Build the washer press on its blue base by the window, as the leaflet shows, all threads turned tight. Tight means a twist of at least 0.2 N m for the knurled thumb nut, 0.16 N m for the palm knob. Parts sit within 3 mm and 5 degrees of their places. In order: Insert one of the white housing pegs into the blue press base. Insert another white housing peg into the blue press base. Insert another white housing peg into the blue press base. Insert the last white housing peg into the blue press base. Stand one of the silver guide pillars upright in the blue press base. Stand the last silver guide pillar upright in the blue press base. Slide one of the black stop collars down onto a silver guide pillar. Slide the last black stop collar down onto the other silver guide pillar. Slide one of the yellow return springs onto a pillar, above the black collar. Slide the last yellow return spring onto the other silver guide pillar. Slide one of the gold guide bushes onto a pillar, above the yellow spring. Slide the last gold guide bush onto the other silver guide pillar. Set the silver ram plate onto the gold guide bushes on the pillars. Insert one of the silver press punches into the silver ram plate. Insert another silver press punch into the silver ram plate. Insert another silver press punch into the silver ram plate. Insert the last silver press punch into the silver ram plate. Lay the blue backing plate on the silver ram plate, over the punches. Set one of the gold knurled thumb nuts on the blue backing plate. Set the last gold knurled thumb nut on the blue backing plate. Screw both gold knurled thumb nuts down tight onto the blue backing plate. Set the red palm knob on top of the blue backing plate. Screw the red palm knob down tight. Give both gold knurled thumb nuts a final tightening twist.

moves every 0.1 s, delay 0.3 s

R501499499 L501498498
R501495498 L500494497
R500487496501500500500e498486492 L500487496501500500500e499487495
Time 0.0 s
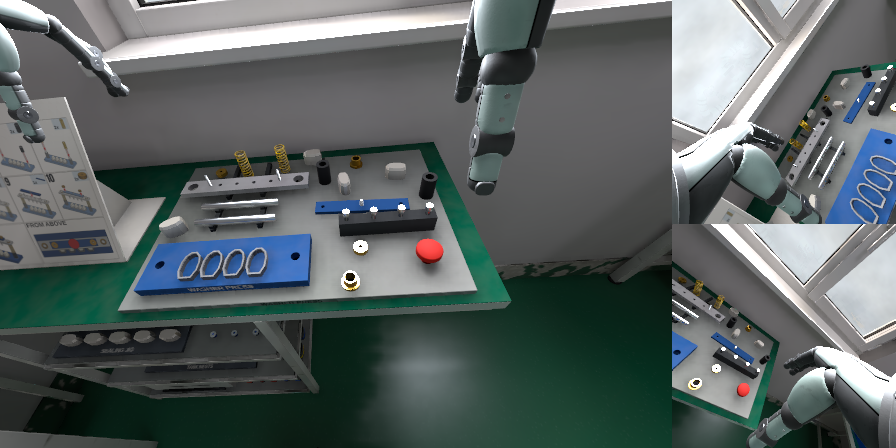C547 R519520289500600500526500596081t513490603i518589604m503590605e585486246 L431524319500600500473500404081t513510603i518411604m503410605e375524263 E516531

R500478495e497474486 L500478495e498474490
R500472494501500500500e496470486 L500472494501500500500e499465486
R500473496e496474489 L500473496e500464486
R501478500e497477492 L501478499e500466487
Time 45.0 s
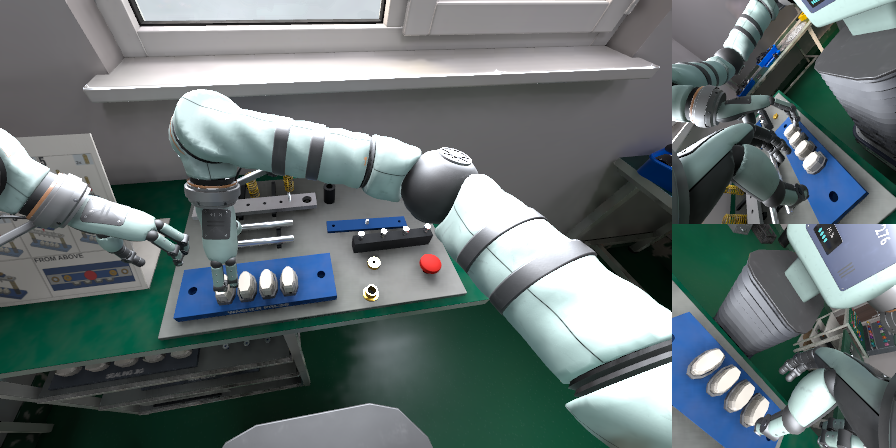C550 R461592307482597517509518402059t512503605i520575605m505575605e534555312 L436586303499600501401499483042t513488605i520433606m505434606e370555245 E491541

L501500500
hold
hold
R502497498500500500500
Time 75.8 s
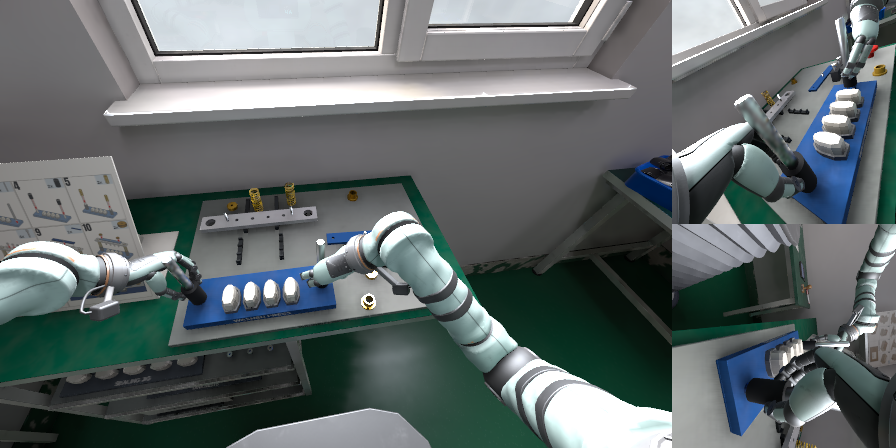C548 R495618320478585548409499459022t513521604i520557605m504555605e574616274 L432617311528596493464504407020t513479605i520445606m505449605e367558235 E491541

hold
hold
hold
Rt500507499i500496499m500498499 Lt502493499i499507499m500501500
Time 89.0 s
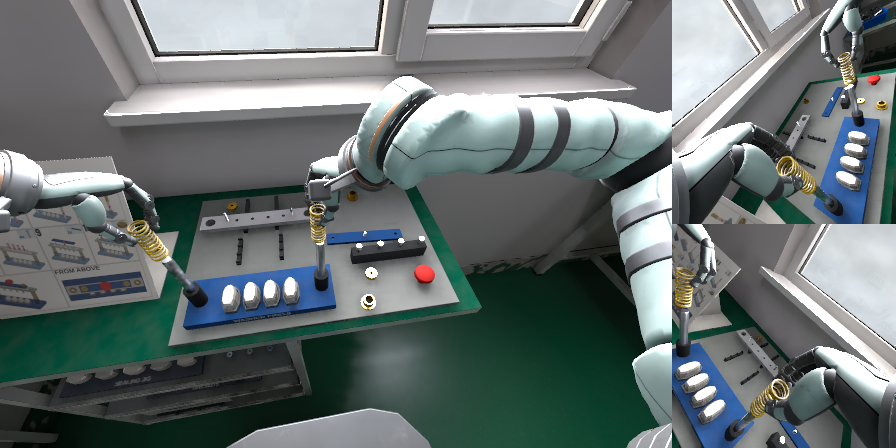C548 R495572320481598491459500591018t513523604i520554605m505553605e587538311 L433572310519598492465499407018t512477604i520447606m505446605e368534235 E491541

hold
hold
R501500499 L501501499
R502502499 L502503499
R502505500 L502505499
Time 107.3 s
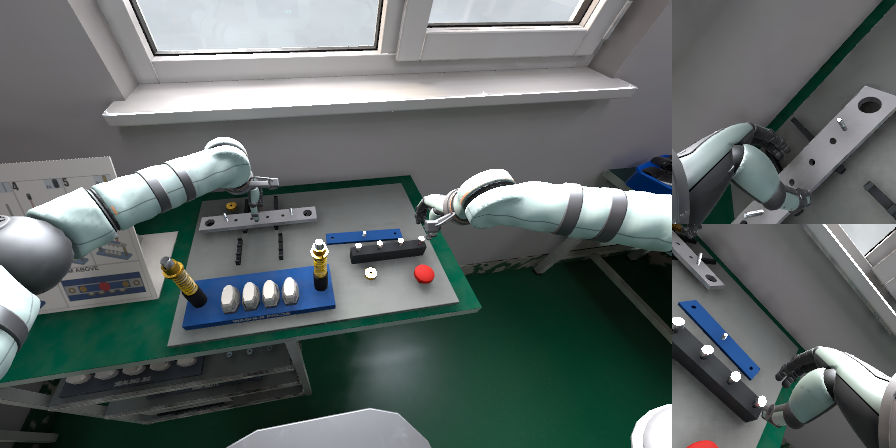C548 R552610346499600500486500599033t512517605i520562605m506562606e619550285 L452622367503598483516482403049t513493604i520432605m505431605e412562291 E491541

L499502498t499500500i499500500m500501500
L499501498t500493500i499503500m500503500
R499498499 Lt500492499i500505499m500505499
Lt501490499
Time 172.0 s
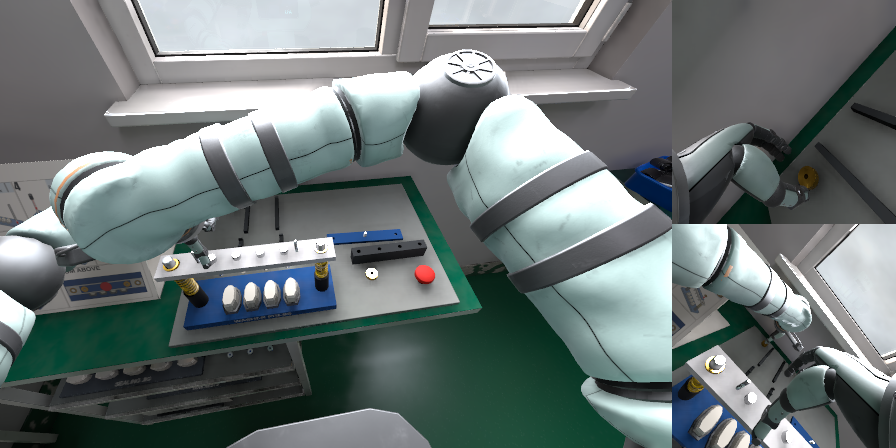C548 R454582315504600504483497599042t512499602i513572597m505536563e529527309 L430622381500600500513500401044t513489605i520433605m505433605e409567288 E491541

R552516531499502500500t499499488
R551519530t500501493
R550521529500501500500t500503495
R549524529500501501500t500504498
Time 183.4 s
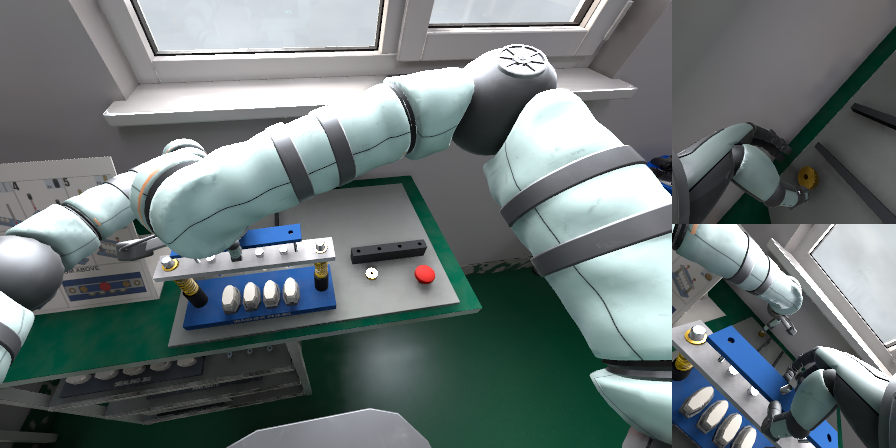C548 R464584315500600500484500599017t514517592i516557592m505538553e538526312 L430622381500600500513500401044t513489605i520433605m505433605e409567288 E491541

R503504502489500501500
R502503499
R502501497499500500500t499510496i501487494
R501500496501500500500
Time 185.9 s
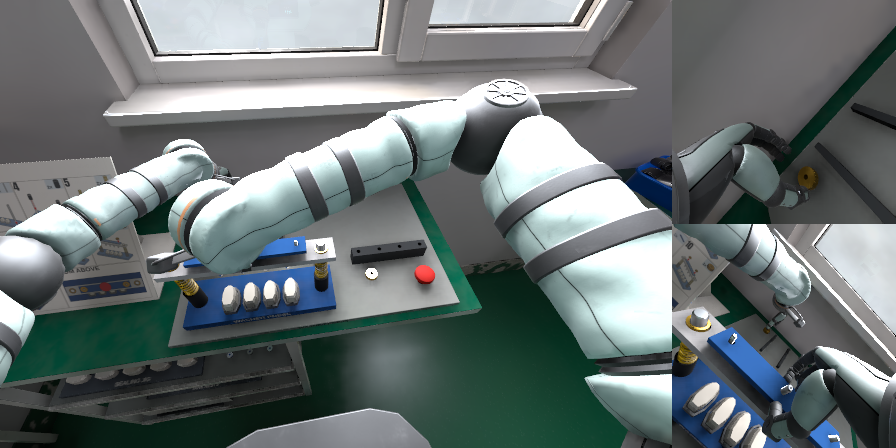C548 R465592315495600498483501599017t513518592i514557593m505538553e541534314 L430622381500600500513500401044t513489605i520433605m505433605e409567288 E491541

hold
Rt500505498i502493497
Rt501500500i500499500
R502496499t500499500i500501500
R501495499t499498500i499502500
R501491499t499497499i499502499
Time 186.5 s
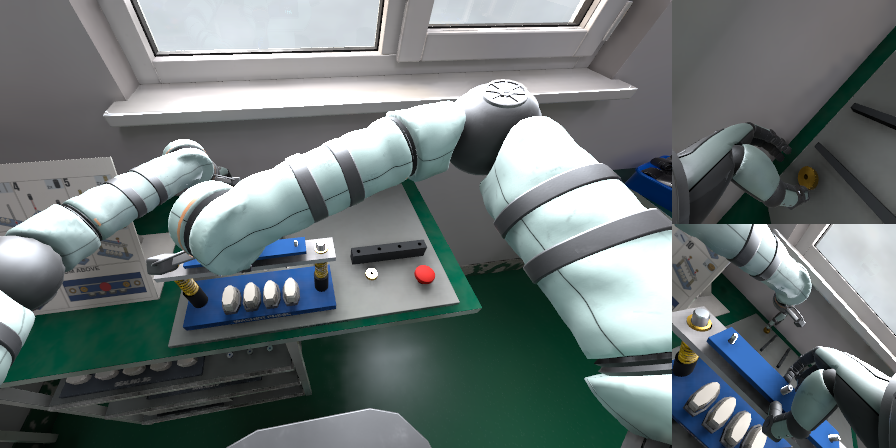C548 R465592315495600498483501599017t513518592i515557593m505538553e541534314 L430622381500600500513500401044t513489605i520433605m505433605e409567288 E491541

R501486499i499502499
R501480499t499493499i499509499m500499504
R501478499t498494500i499509499m500500505
R501485499t500497499m500500505
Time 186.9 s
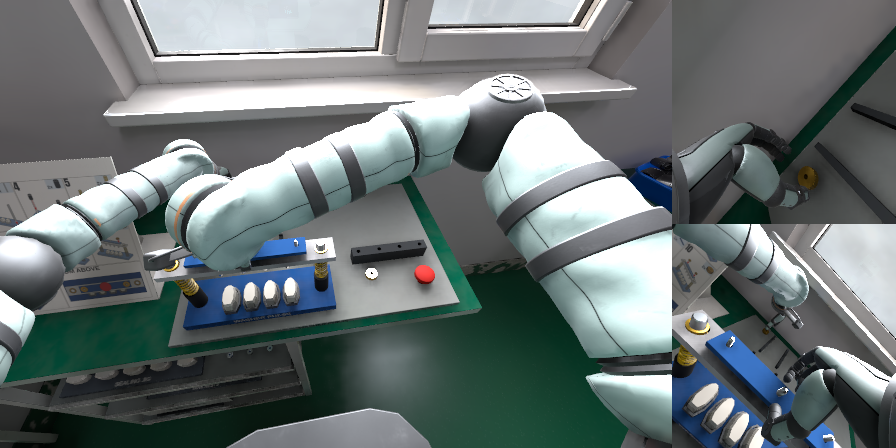C548 R465590315495600499483501599021t513515592i514560593m505538553e541533314 L430622381500600500513500401044t513489605i520433605m505433605e409567288 E491541

R501493499m500500505
Rm500499504
R501498499m500499503
Rm500500502
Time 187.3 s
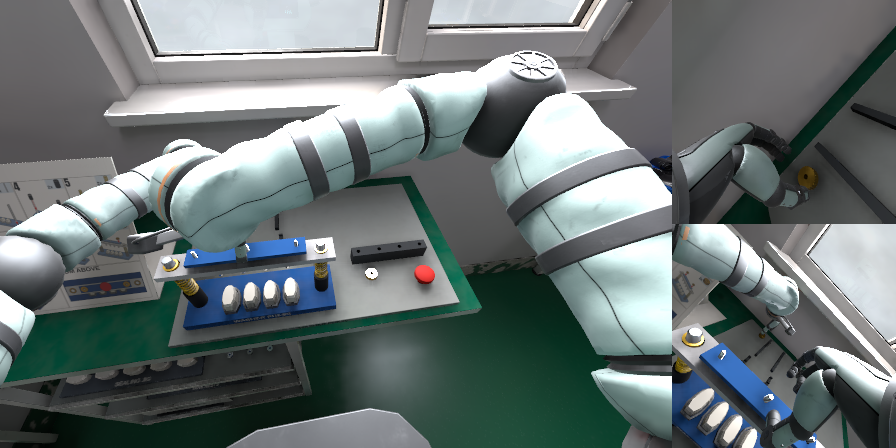C548 R465583315495600498483501599031t512509591i513569592m505537558e542528313 L430622381500600500513500401044t513489605i520433605m505433605e409567288 E491541

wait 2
Rt501499503i500502504m500500504
Rt503494509i502509511m499504519
Rt500487512i504516512m499523536
Rt498483509i505516507m499544537
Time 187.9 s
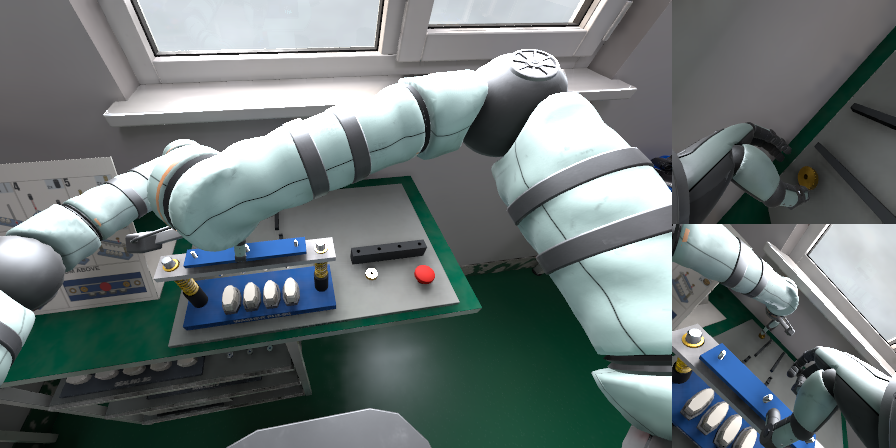C548 R465583315495600498483501599031t512510591i513569592m505537562e542527313 L430622381500600500513500401044t513489605i520433605m505433605e409567288 E491541

Rt500487504i505506503m501546522
Rt500492501i504501501m502529506
Ri502501500m501515500
hold
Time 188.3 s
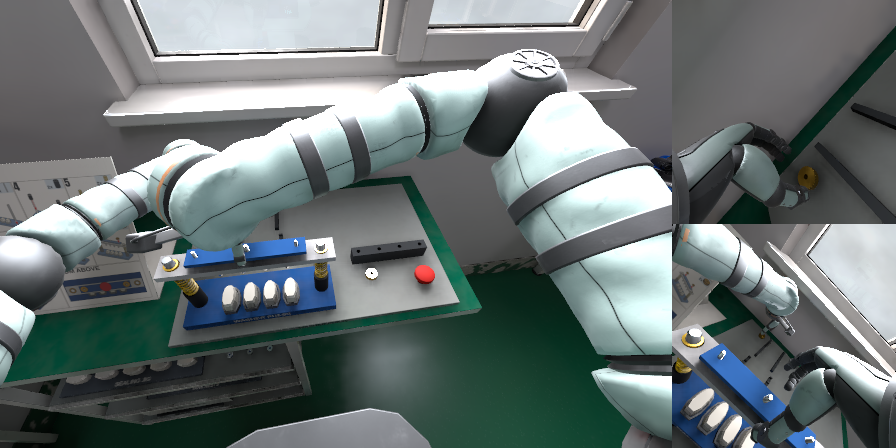C548 R465583315495600498483501599070t513494604i517588604m504567604e542527313 L430622381500600500513500401044t513489605i520433605m505433605e409567288 E491541

hold
hold
hold
hold
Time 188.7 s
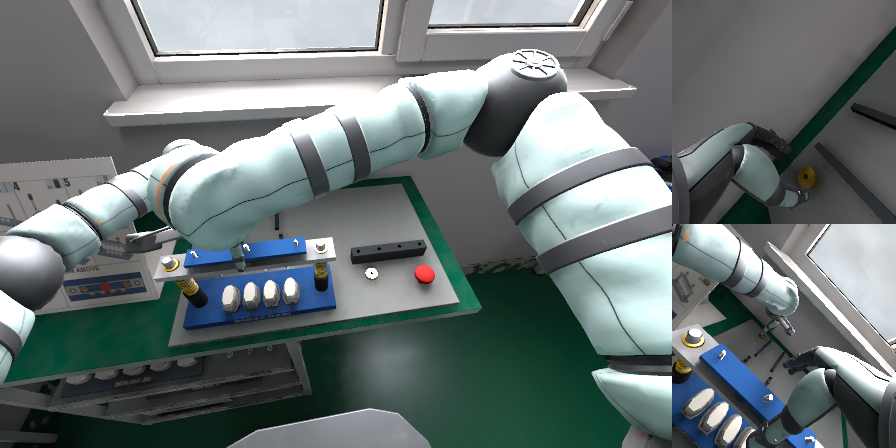C548 R465583315495600498483501599081t513490603i520589604m505589606e542527313 L430622381500600500513500401044t513489605i520433605m505433605e409567288 E491541

R504497500500497500500t500509502i500496501m500496500
R510495501500492500500t500515502i500491501m500491500
R525494504500482500500t500516501i500487501m500489500
R540492508500471499500t499512500i500489500m500489500
R553494511500461499500t499509500i500490500m500489500e582539501
R560499513500455499500i500492500m500489500
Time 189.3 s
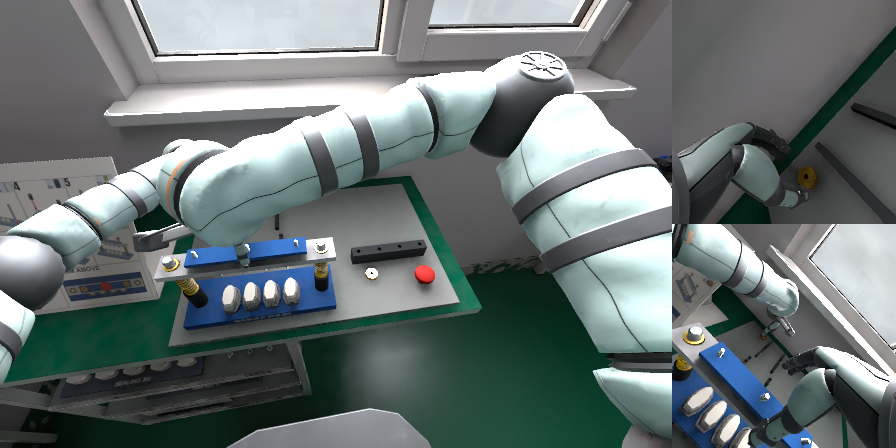C548 R467582316496600498478501597075t513497605i520584606m505585606e546528314 L430622381500600500513500401044t513489605i520433605m505433605e409567288 E491541

R561507513501453500500t500508500i500498500m500498500
R558514512501453500500t500501500i501500500m500499500
R554524511501453499500t501501499i500499499m500498499
R548533511501453499500t501507499i500495500m500493499
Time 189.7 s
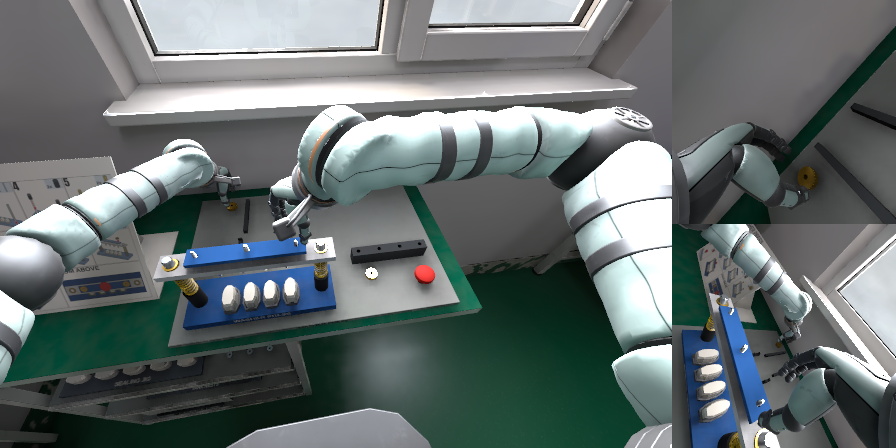C548 R488580320498600497429501571048t512510605i520570606m505571606e579542314 L430622381500600500513500401044t513489605i520433605m505433605e408567288 E491541

R540543510500453500500t501500500i500499500m500499500
R532550507500454500500t500497500i500499500m500500501
R521551504500458500500m500501500
R512549501500464500500
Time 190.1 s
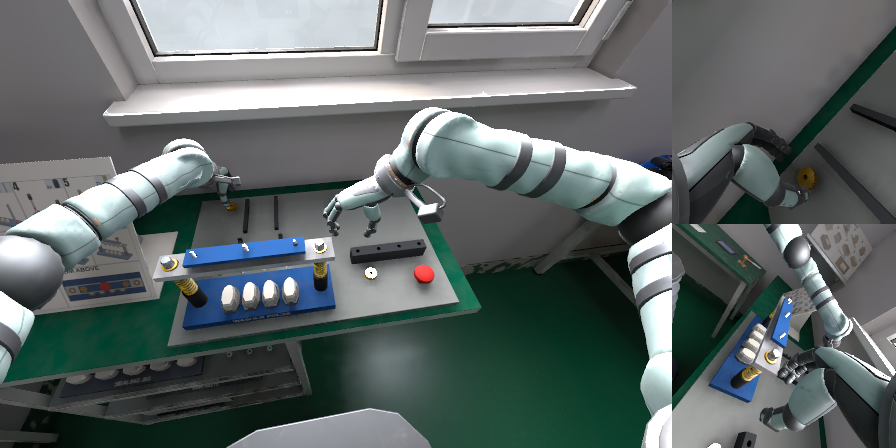C548 R511591326501600499400501506041t513514604i520568605m505568605e602556302 L430622381500600500513500401044t513489605i520433605m505433605e408567288 E491541

R506539499500478500500
R502526498500491499500
R500513498500497499500
R500504499
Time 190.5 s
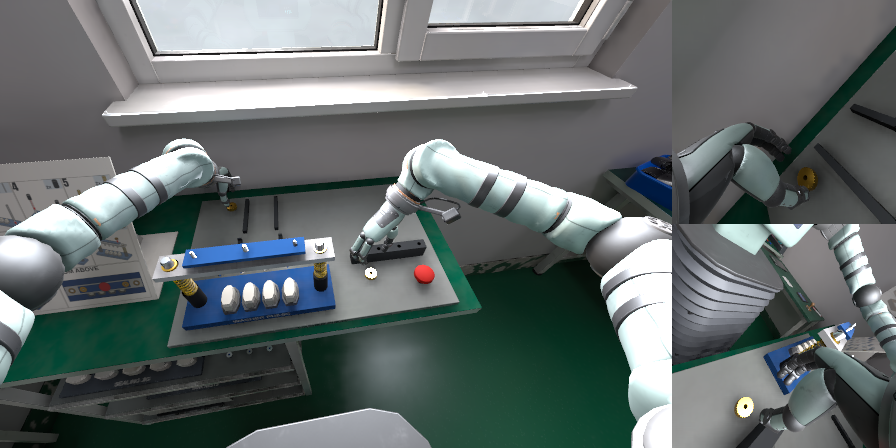C548 R522613328500600500416500446043t513512604i520567605m505567605e599570301 L430622381500600500513500401044t513489605i520433605m505433605e408567288 E491541

hold
hold
hold
hold
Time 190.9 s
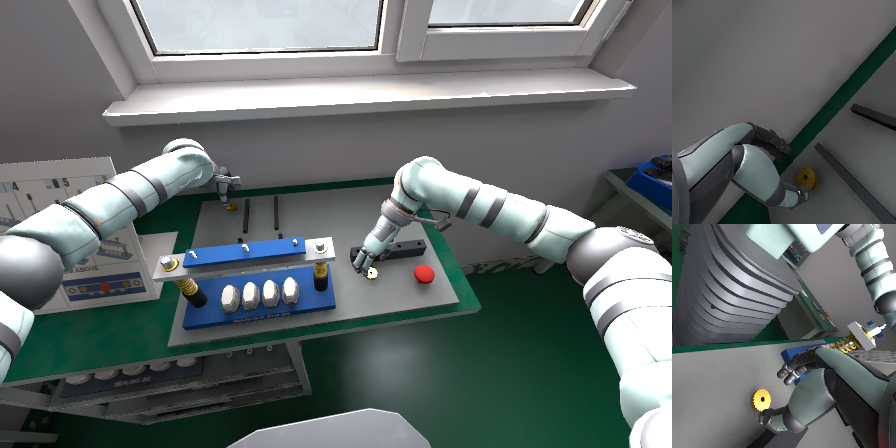C548 R523621329500600500421500439043t513512604i520567605m505567605e597574301 L430622381500600500513500401044t513489605i520433605m505433605e408567288 E491541

hold
hold
hold
R499499499
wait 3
R499501499t500505500i500495500m500495500 L500501498t500495500i500505500m500505500
R500504498 L500504497
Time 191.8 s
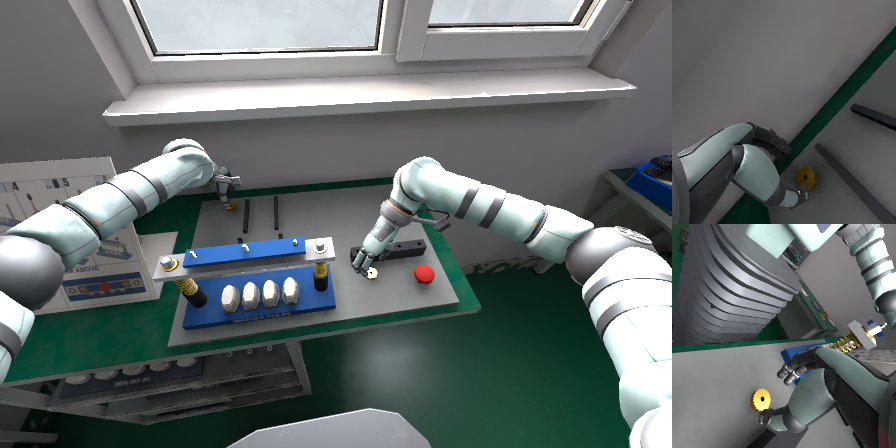C548 R523621329500600500421500439043t513512604i520567605m505567605e596574301 L430622381500600500513500401044t513489605i520433605m505433605e408567288 E491541

R500510498t500505500i500495500m500495500 L499509497t500495500i500505500m500505500
R500514499501499501500t500504500i500495500m500495500 L499514497t500495500i500506500m500505500
R500515499t500504500i500495500m500495500 L500515497t500496500i500506500m500505500
R500513498i500495500m500495500 L501512498t500495500i500506500m500505500
R500507498t500504500i500495500m500495500 L500506498t500495500i500506500m500505500
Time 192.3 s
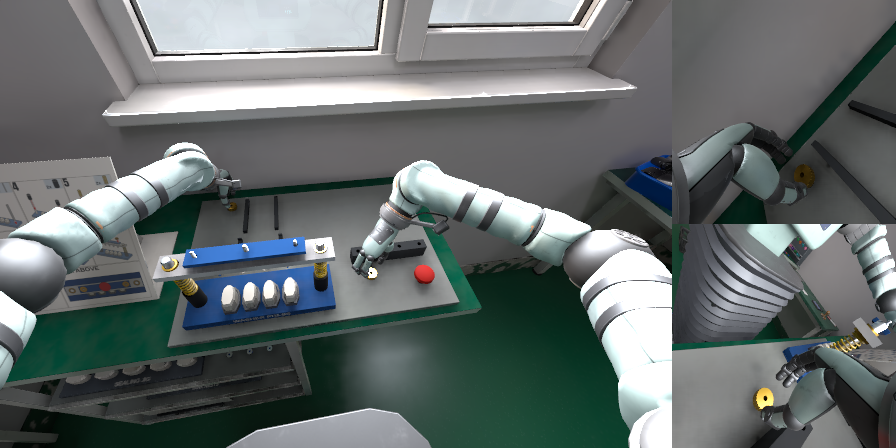C548 R522624328500600500421500439034t513516604i520562605m505563605e596576300 L430624380500600500513500401035t513485605i520438605m505438605e408568287 E491541

R500501499t500504500i500495500m500495500 L500501498t500495500i500506500m500505500
Rt500504500i500495500m500495500 Lt500500499i499501500m500505500
Rt500501500i500499500m500499500 Lt500496499i499503499m500501499
Rt500507499i500498499m500498499 L500499499t501490498i499505499m500502499
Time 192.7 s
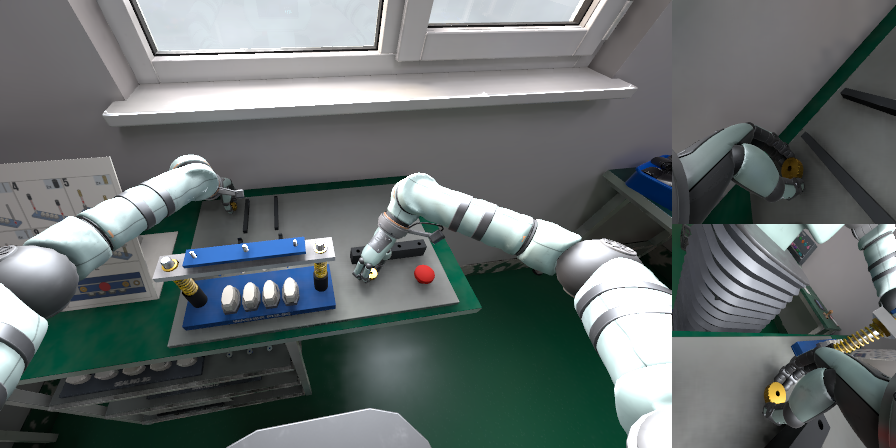C548 R522630328499600500421500438024t513520604i520556605m505556605e595579299 L430630380500600500513500401023t513480605i521445606m505444605e410571287 E491541

Rt501513497i499496498m500496498 Lt501485496i499506498m500503498
Rt501514496i499494498m500495497 Lm500504498
Rt501514496i499492498m500493497 Li499507498m500505498
R500498499 L500497498t501488497m500506498
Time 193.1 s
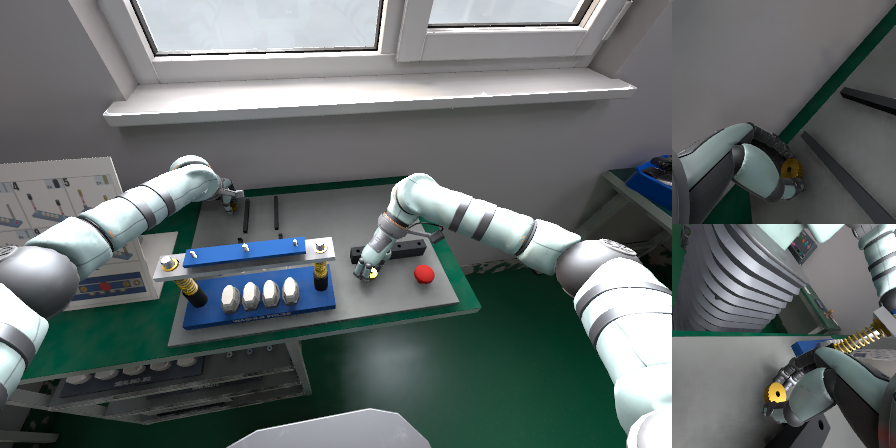C548 R522630328500600500421500438022t513520605i520554606m505554605e595579299 L430630380500600500513500401021t513479605i520446606m505446605e410571287 E491541

R500494499 L500494498
R499484499 L501485495500502500500
R498472499 L501474490500505500500
R495457497 L503464480500509500500
